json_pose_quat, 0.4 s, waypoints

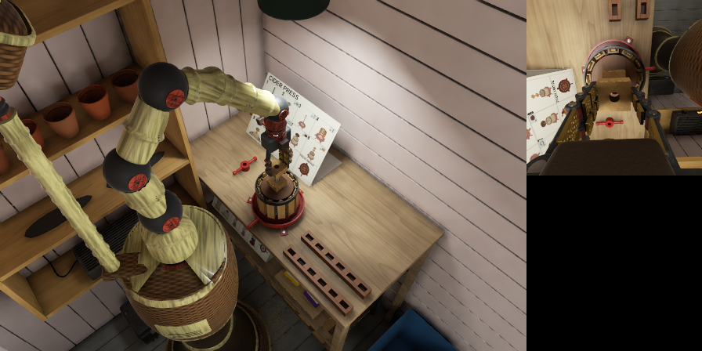R 271 -362 266, -1 1 -100, -57 82 1, 53. Base. Camera -670 -285 1442, 61 -2 -79, -9 -99 -5
{"arm": {"position": [0.271, -0.362, 0.266], "rotation": [0.002, 0.300, -0.954, -0.004], "gripper": 0.053}, "base": [0.000, 0.000, 0.000]}

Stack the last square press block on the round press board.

{"arm": {"position": [0.271, -0.362, 0.235], "rotation": [-0.001, 0.305, -0.952, -0.005], "gripper": 0.043}, "base": [0.001, 0.000, 0.000]}
